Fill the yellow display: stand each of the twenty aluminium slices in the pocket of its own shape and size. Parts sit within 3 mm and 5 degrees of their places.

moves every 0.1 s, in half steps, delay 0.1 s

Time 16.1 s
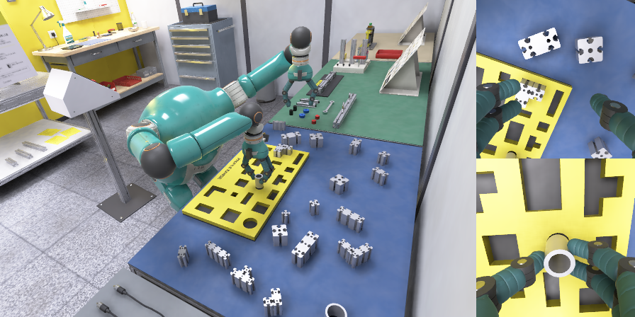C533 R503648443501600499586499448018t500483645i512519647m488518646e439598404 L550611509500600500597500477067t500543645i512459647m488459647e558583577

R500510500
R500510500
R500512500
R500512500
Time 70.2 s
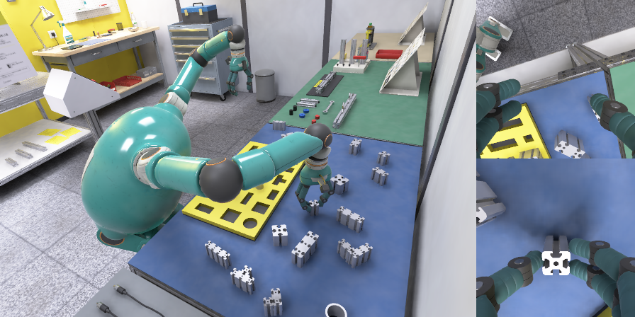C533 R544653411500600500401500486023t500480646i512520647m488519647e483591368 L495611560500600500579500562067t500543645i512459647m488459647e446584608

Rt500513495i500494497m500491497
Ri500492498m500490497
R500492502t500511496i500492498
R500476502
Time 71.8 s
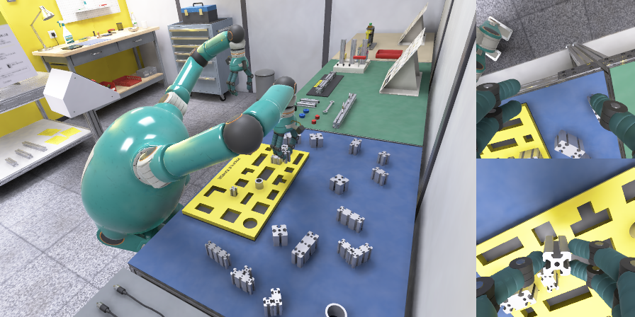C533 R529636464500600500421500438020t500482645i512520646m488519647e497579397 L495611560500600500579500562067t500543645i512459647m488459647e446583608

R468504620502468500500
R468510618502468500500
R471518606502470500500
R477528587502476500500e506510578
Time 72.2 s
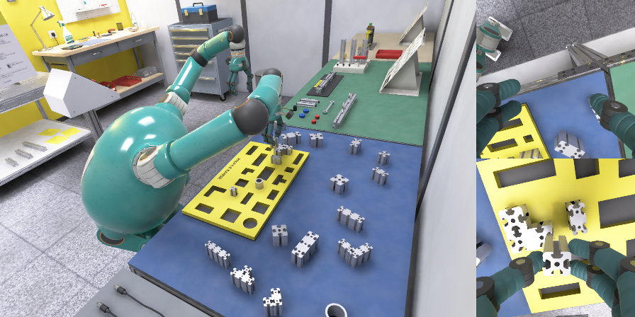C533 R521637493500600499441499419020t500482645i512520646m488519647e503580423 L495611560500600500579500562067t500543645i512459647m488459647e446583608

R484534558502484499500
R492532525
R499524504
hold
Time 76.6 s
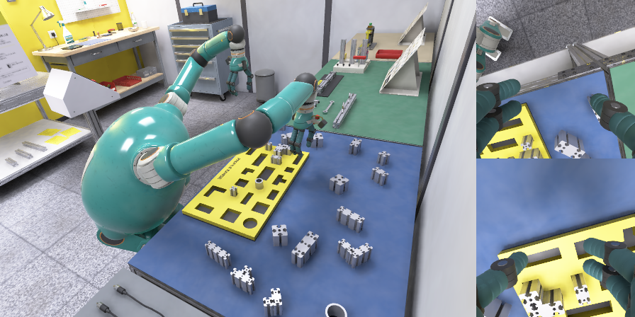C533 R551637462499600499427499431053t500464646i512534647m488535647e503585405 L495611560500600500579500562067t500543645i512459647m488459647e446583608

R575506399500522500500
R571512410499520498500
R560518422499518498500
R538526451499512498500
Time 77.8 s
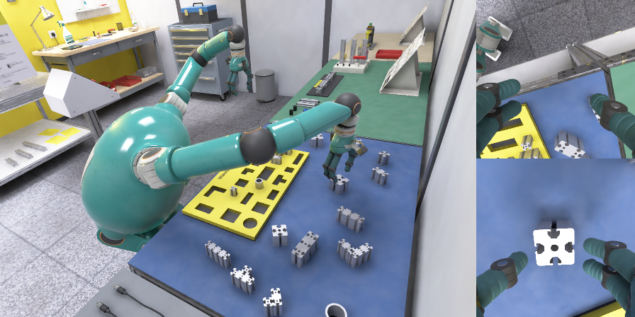C533 R571647437500600500415500447053t500464646i512534647m488535647e505594401 L495611560500600500579500562067t500543645i512459647m488459647e446583608

R500534500
R500518500
R500506500
hold
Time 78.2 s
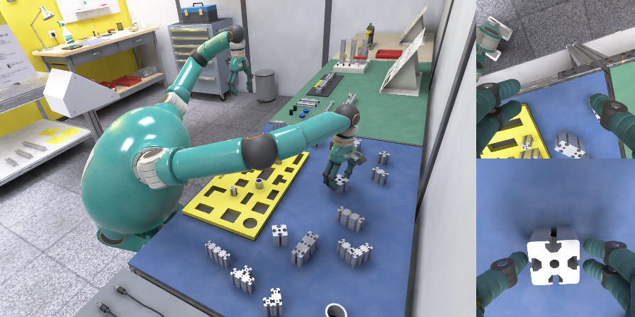C533 R571653437500600500415500447053t500464646i512534647m488535647e505596400 L495611560500600500579500562067t500543645i512459647m488459647e446583608

hold
Rt500504500i500496500m500495500
Rt500505500i500495500
Rt500505500i500495500m500494500
Rt500505500i500495500m500494500
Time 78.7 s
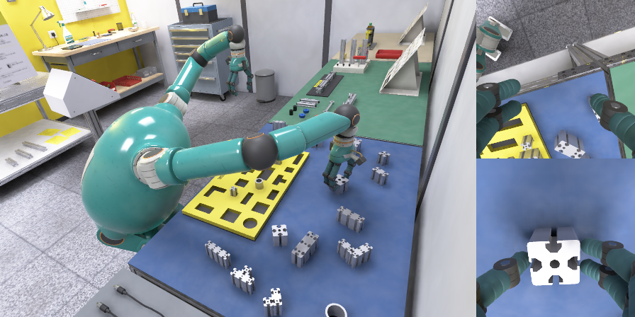C533 R571653437500600500415500447045t500468646i512530647m488530647e505596400 L495611560500600500579500562067t500543645i512459647m488459647e446583608

Rt500505500i500495500m500494500
Rt500503499i500498499m500497499
Rt500508498i500494499m500493498
Rt500514496i500490498m500489497
R500498500t500516495i500489497m500488496
R498484500t500517495i500488497m500487497
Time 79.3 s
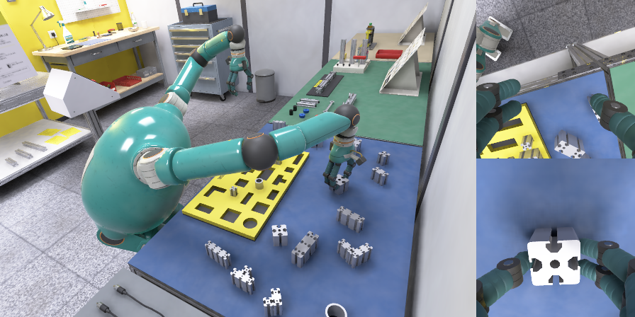C533 R571653437500600500415500447040t500471645i512528647m488528647e505596400 L495611560500600500579500562067t500543645i512459647m488459647e446583608

R492468498500498500500
R467458492502492500500m500487497e478466470
R436458483500486500500e463462440
R410464473500482500500
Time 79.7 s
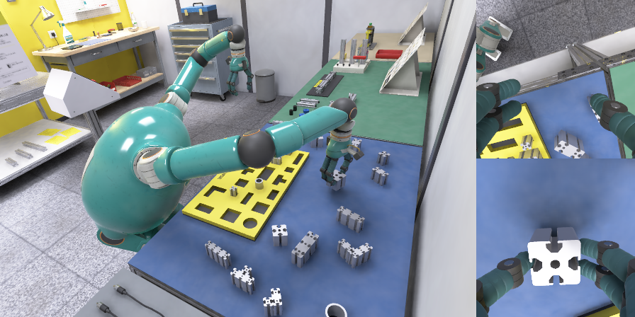C533 R566646435500600500418500443040t500471645i512528647m488528647e503592397 L495611560500600500579500562067t500543645i512459647m488459647e446583608

R392472469500480500500
R385478467500478500500
R383484466500476502500
R383490466501476502500e428498423
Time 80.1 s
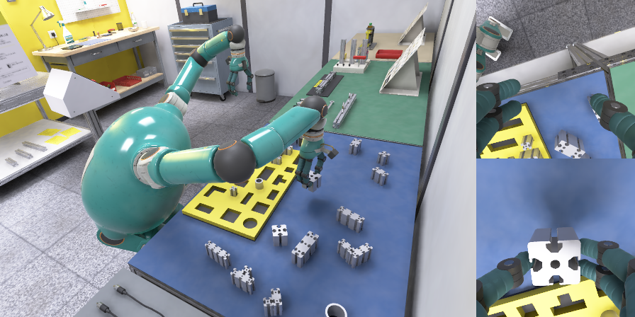C533 R542641428501600500428501431040t500471645i512528647m488528647e491587378 L495611560500600500579500562067t500543645i512459647m488459647e446584608

R383494466501476502500e424502429
R381498464500476502500e425512435
R385502467500478502500e425518441
R398510470500480502500
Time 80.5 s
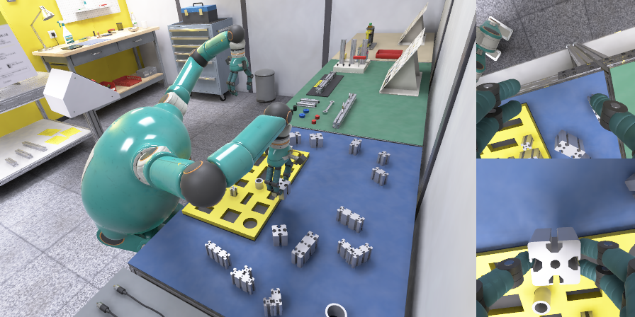C533 R517640420501600500441501419040t500471645i512528647m488528647e475588362 L495611560500600500579500562067t500543645i512459647m488459647e446584608

R417520476500484502500
R454526487500490502500
R485526494
R500518500
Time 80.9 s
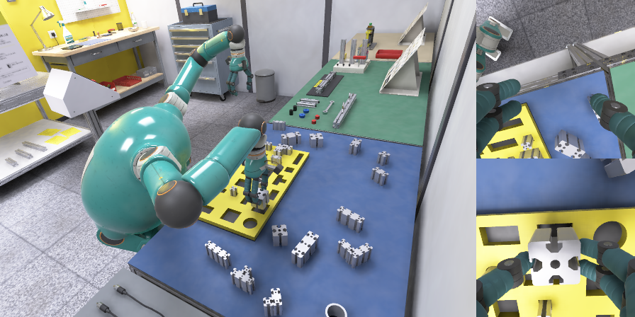C533 R503646416501600500449500414040t500471645i512528647m488528647e462593353 L495611560500600500579500562067t500543645i512459647m488459647e446583608

R500506500
hold
hold
hold
R502504500
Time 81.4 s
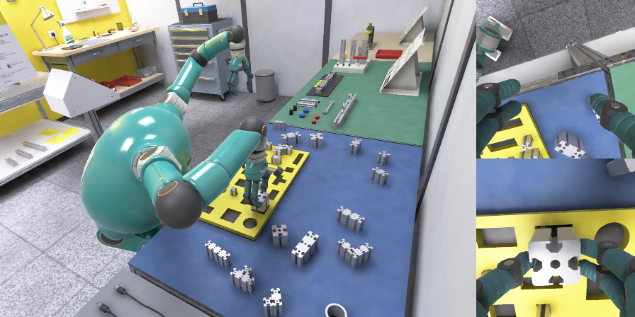C533 R503646416500600500449500414040t500471645i512528647m488528647e462593353 L495611560500600500579500562067t500543645i512459647m488459647e446583608

R501508502
R500512502
R500512500
R500510500
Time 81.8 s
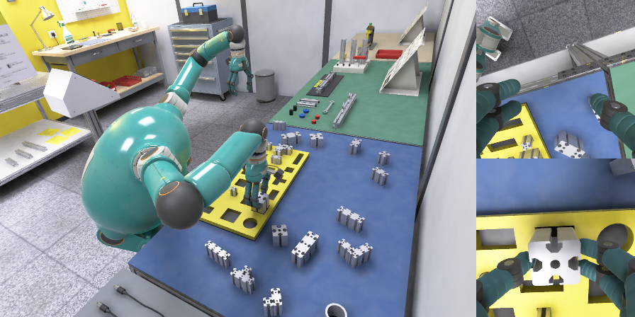C533 R503649416500600500449500414040t500471645i512528647m488528647e463593353 L495611560500600500579500562067t500543645i512459647m488459647e446583608

R500510500
R500512500
R500512500
R500510500
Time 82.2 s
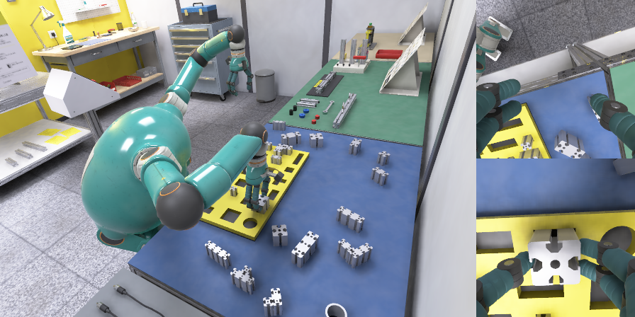C533 R503651416500600500449500414040t500471645i512528647m488528647e463594353 L495611560500600500579500562067t500543645i512459647m488459647e446583608

R500508500
R500506500
hold
hold
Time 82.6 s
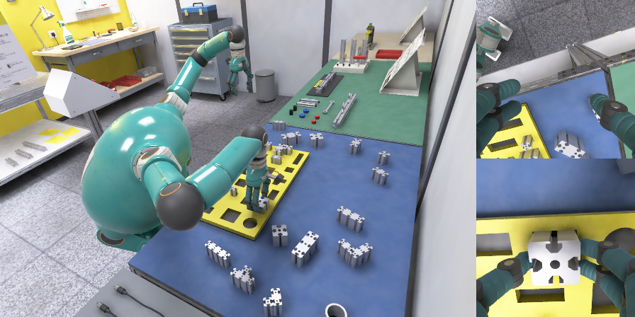C533 R503652416500600500449500414040t500471645i512528646m488528647e463594353 L495611560500600500579500562067t500543645i512459647m488459647e446583608

Rt500508498i500494499m500493499
R500500498t500501500i500499500m500499500
Rt500499500i500502500m500502500
R500496500t500498500i500503500m500503500
R500486500t500497500i500504500m500504500
R500472500t500496500i500504500m500504500
R503450497t500497500
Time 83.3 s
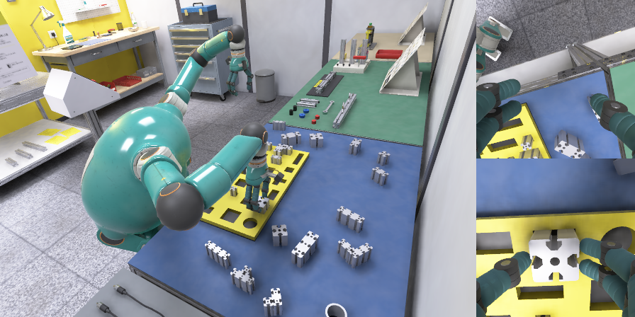C533 R503650416500600500449500414047t500467646i512531647m488531647e463594353 L495611560500600500579500562067t500543645i512459647m488459647e446583608

R510432486500498502500m500502500
R530430458500492502500
R548440429500484500500
R553456408500480500500
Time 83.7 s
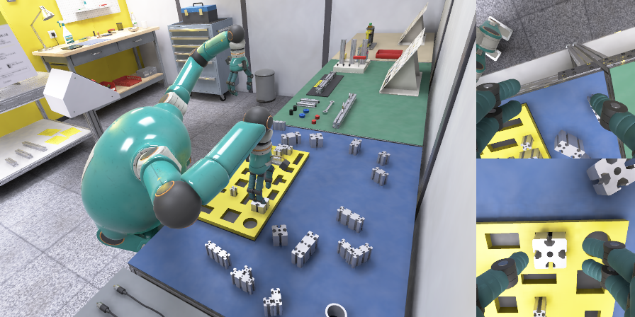C533 R509635408500600500455500411051t500465645i512533647m488533647e461593352 L495611560500600500579500562067t500543645i512459647m488459647e446583608

R549470396498478500500
R540480390498478500500
R529486386498476500500
R515494382498474500500
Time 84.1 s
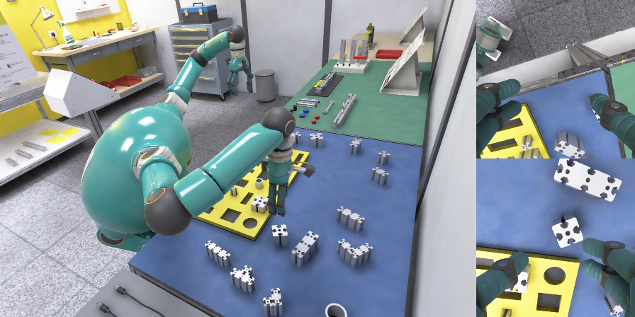C533 R518630385500600501470501404052t500465645i512533647m488534647e456595350 L495611560500600500579500562067t500543645i512459647m488459647e446583608

R501500383498474500500
R484504383498476500500
R471510386498476500500
R460518390499476498500e446526483
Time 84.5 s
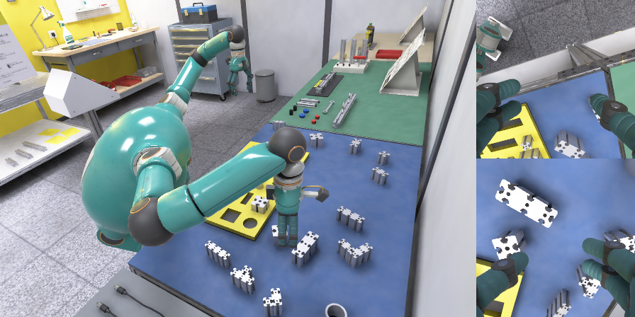C533 R516631359499600501488501401052t500465645i512533647m488534647e447598347 L495611560500600500579500562067t500543645i512459647m488459647e446583608

R452528398498478500500e442524486
R452540417498482500500e441516490
R458550435498486500500
R474550463498492500500
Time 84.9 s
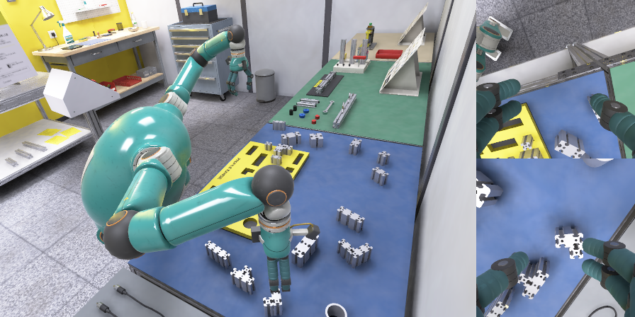C533 R507637342500600501501501400052t500465645i512533647m488534647e437602345 L495611560500600500579500562067t500543645i512459647m488459647e446583608

R491542488
R499524498
hold
hold
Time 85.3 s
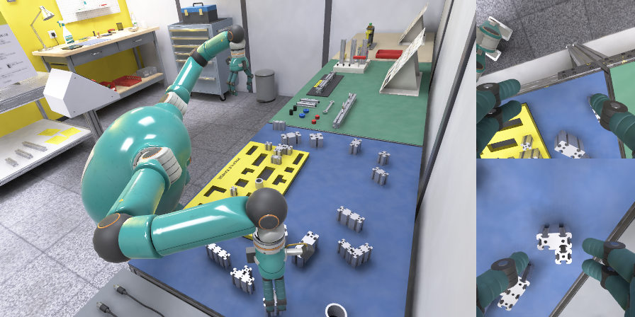C533 R505645339500600500503500400052t500465645i512533647m488534647e432603344 L495611560500600500579500562067t500543645i512459647m488459647e446583608

hold
R501522502
R501542502
R500544500
R500534500
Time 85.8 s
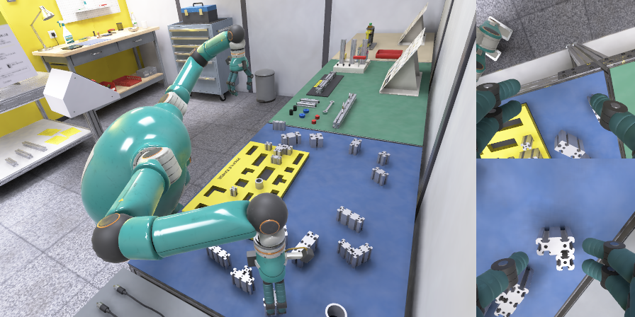C533 R505649339500600500503500400052t500465645i512533647m488534647e431603344 L495611560500600500579500562067t500543645i512459647m488459647e446583608

R498520500
hold
hold
hold
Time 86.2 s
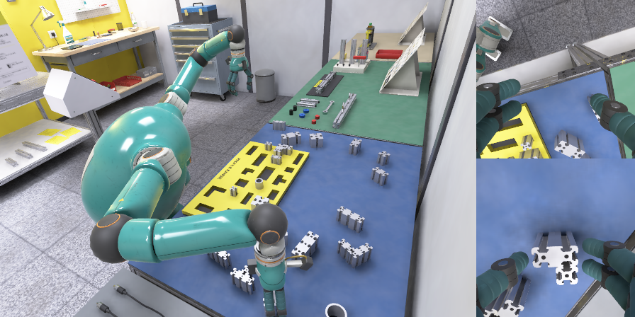C533 R505654339500600500503500400052t500465645i512533647m488534647e430603344 L495611560500600500579500562067t500543645i512459647m488459647e446583608

Rt500508500i500492500m500491500
Rt500502500i500499500m500498500
Rt500507499i500495499m500494499
Rt500505500i500495500m500494500
Ri500495500m500495500
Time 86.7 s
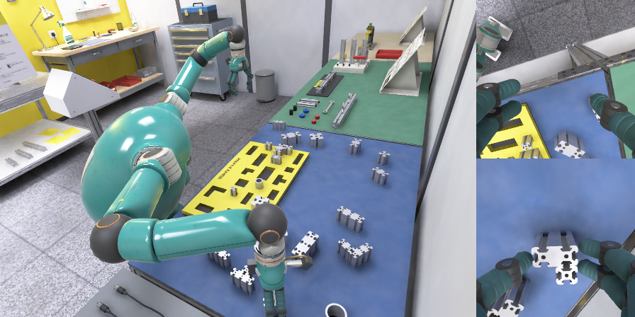C533 R505654339500600500503500400039t500472645i512528646m488527646e430603344 L495611560500600500579500562067t500543645i512459647m488459647e446583608

Rt500499500i500496500m500501500
Rt500504499i500498499m500497499
Rt500510497i500494498m500492498
Rt500516495i500490497m500488497
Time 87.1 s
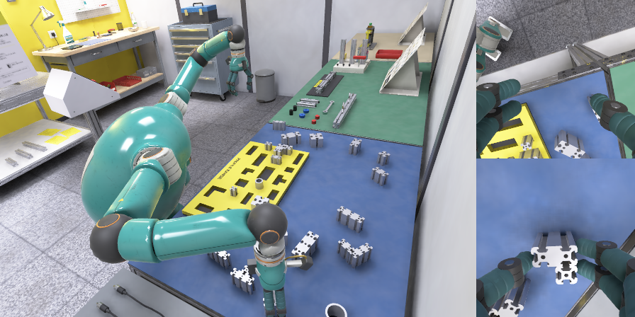C533 R505654339500600500503500400037t500472645i512526646m488526647e430603344 L495611560500600500579500562067t500543645i512459647m488459647e446583608

Rm500488497
R501490502t500515496i500489498m500488497
R501474502500498500500
R499462522500488500500i500489497e506504499
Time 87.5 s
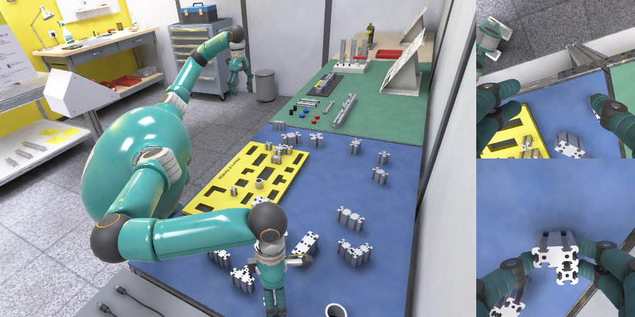C533 R505651339500600500504500400035t500474645i512526646m488526646e431603344 L495611560500600500579500562067t500543645i512459647m488459647e446583608

R495458554500470500500e504506499
R494462585500450500500e506504499
R493470609500436502500
R492476621500430502500
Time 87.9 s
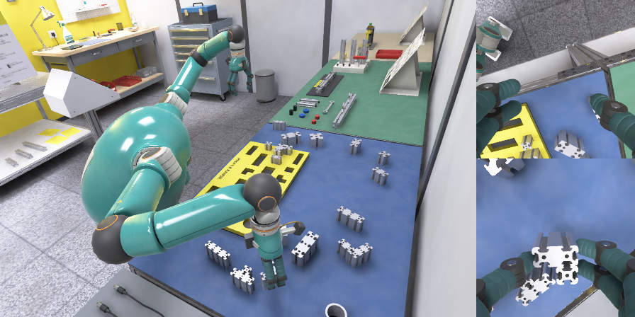C533 R504644353501600500531500405035t500474645i512526646m488526646e431604344 L495611560500600500579500562067t500543645i512459647m488459647e446583608

R491480625502428500500
R491482627502428500500
R491486627501426502500e554488507
R493490628501426502500e565484511
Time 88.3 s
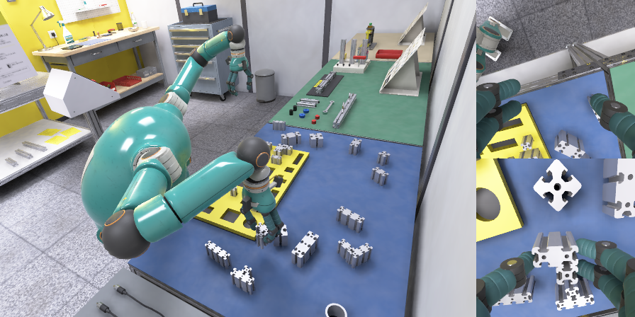C533 R501640383500600499580499440035t500474645i512526646m488526646e440601345 L495611560500600500579500562067t500543645i512459647m488459647e446583608

R492490630502426500500
R492492630504426501500
R490494629504426501500
R490496629502428500500
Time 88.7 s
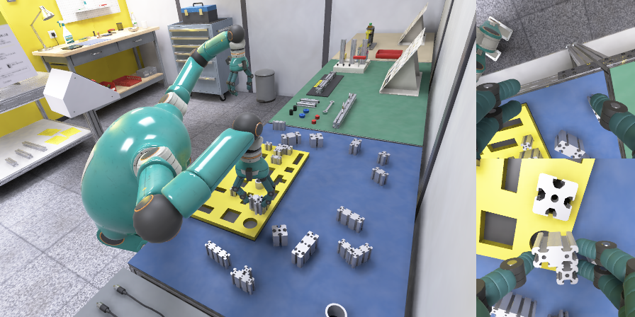C533 R499638410500600499600500491035t500474645i512526646m488526646e457595350 L495611560500600500579500562067t500543645i512459647m488459647e446584608

R492498630502426500500e599458560
R492500630501426502500e597454570
R490502629502426500500e595458584
R490506629502426500500e593468594
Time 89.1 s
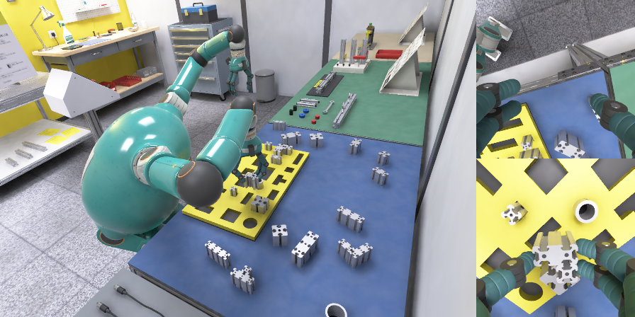C533 R496638438500600499589500545035t500474645i512526646m488526646e478585366 L495611560500600500579500562067t500543645i512459647m488459647e446583608

R490510629502428500500e588476605
R492518619502434500500e576486604
R493526599504444501500e559498590
R495530565504462501500
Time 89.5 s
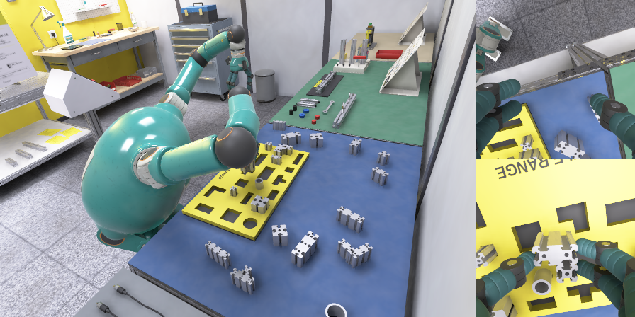C533 R494641463500600499558501582035t500474645i512526646m488526646e495582388 L495611560500600500579500562067t500543645i512459647m488459647e446584608

R497532530502482500500
R501526506
hold
hold
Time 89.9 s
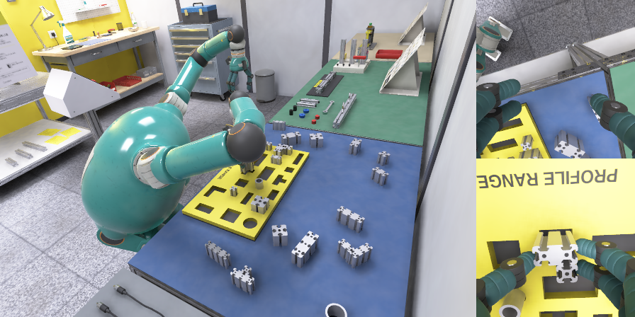C533 R494646467500600500551501586035t500474645i512526646m488526646e498584392 L495611560500600500579500562067t500543645i512459647m488459647e446583608

hold
R500500500
R502502500
R501506502
R501508502
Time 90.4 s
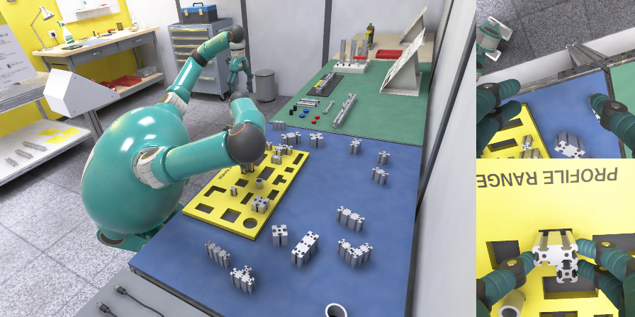C533 R494647467500600500551500586035t500474645i512526646m488526646e498584392 L495611560500600500579500562067t500543645i512459647m488459647e446583608

R500510500
R500512500
R498512500
R498510500
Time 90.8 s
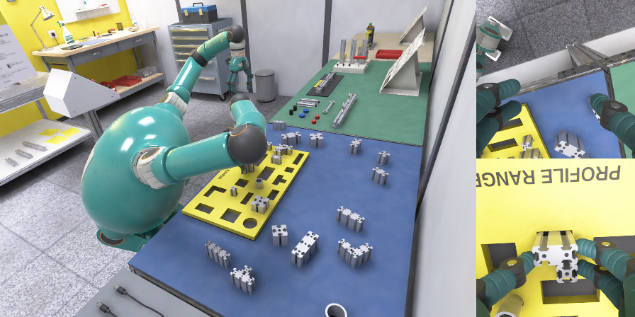C533 R494649467500600500551500586035t500474645i512526646m488526646e499586392 L495611560500600500579500562067t500543645i512459647m488459647e446583608

R500510500
R500512500
R500510500
hold
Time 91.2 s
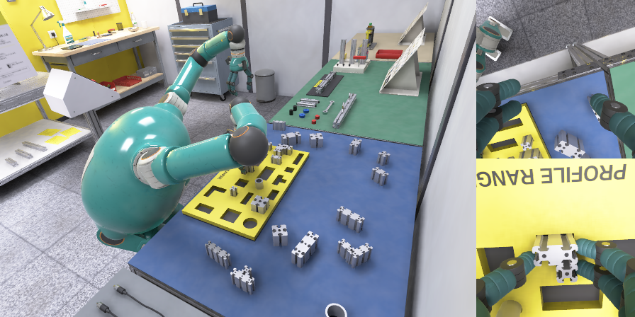C533 R494652467500600500551500586035t500474645i512526646m488526646e499587392 L495611560500600500579500562067t500543645i512459647m488459647e446583608

R500502500
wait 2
Rt500510497i500493498m500492498
R500500500t500502500i500498500m500498500
R500498500t500499500i500501500m500501500
R500496500t500498500i500502500m500503500
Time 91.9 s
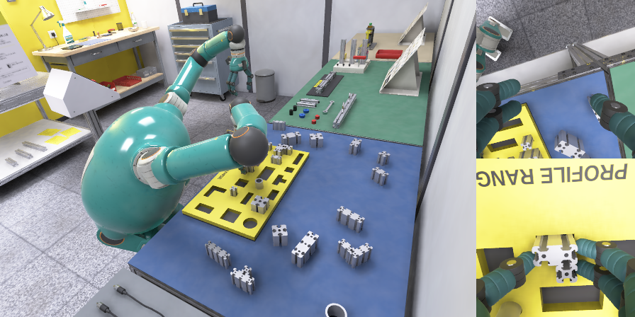C533 R494652467500600500551500586037t500472646i512526646m488526647e499587392 L495611560500600500579500562067t500543645i512459647m488459647e446583608

R500486500t500497500i500503500m500504500
R502472499500502500500t500495500i500505500m500505500
R505456487500506500500e481476485
R509446469500514500500
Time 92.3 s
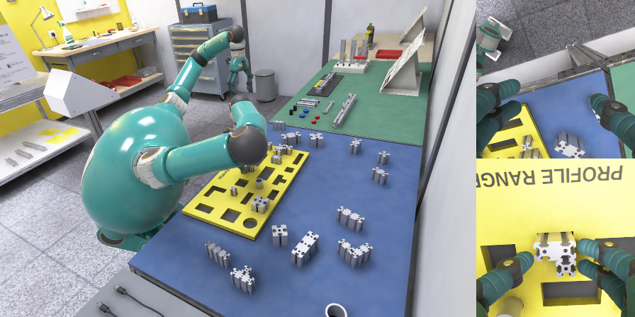C533 R494647466500600500552500585045t500468646i512530646m488531647e497584391 L495611560500600500579500562067t500543645i512459647m488459647e446584608

R519458435500528500500
R529476402500542500500m500501500
R533488387500548500500e432516404
R533492385498550500500e428518413
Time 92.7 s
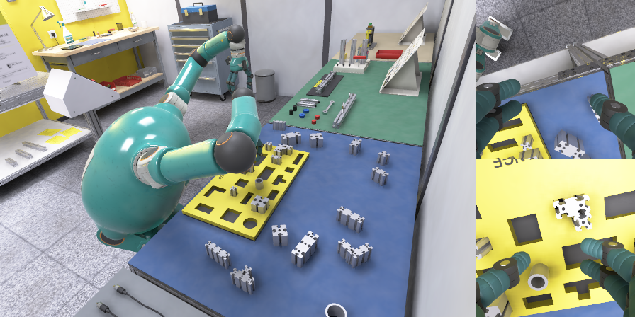C533 R499639450500600501571500571048t500467646i512532646m488532647e486585373 L495611560500600500579500562067t500543645i512459647m488459647e446583608

R533494385498550500500e428522423
R533494385498550500500
R533496385498550501500
R533498385498548501500
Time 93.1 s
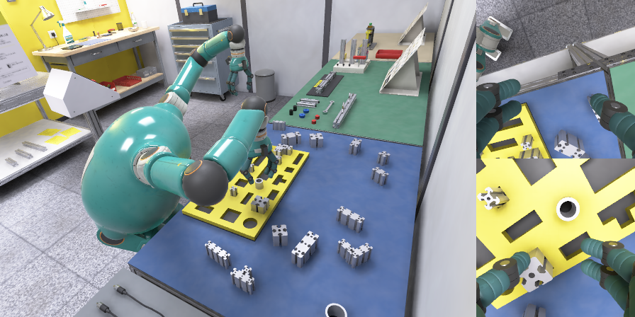C533 R506638429500600501590499544049t500467646i512532646m488532647e474589361 L495611560500600500579500562067t500543645i512459647m488459647e446583608

R535496385498548500500
R535496385498550500500
R533498385498550500500
R533500385498550500500
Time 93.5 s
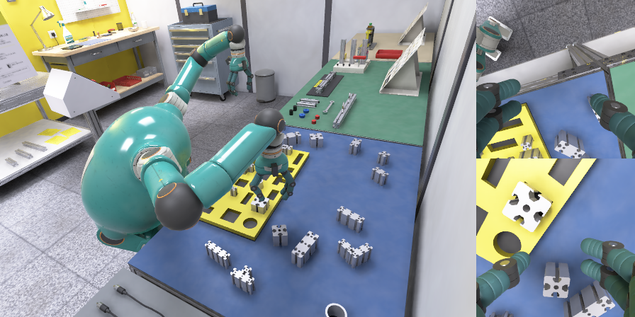C533 R513637404499600501600501508049t500467646i512532646m488532647e461594352 L495611560500600500579500562067t500543645i512459647m488459647e446583608

R533500385498548500500
R533500385498548500500
R533500387498550500500
R533502385498550500500
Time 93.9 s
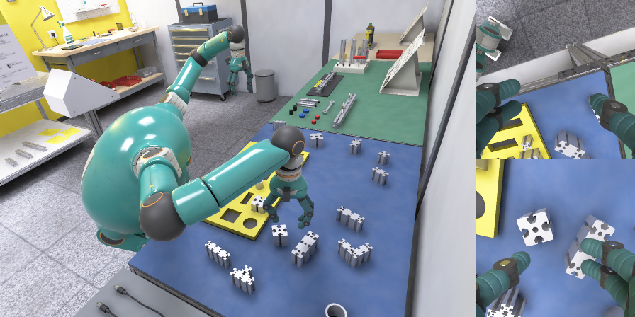C533 R522637376499600501594501467049t500467646i512532646m488532647e454597349 L495611560500600500579500562067t500543645i512459647m488459647e446583608

R533504385498548500500
R535504385496548499500
R535504387496550499500
R534508389499550498500
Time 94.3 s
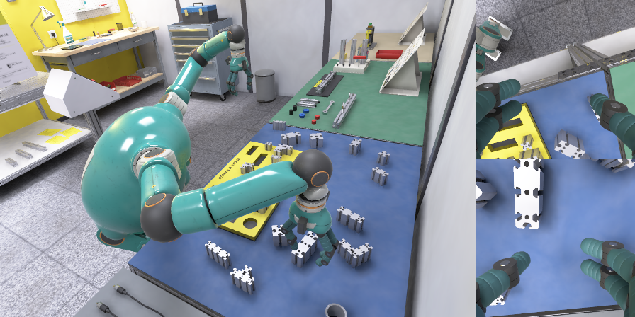C533 R529638350499600501575501434049t500467646i512532646m488532647e458597350 L495611560500600500579500562067t500543645i512459647m488459647e446583608

R533512397499544498500e545496519
R527516410498538500500e550494524
R519520445496524499500
R512528476496510499500
